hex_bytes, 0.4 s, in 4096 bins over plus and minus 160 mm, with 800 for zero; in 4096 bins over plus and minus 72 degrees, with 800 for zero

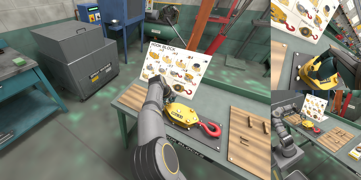R 191 515 426, 0 100 0, 95 0 31, 13, tips 12 21 104, 13 57 105, 5 37 53. Base. Camera 588, 0 70 72, 100 0 0

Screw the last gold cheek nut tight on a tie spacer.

8007F781D8107FD310CDE8008008008008008008007F0852800800800
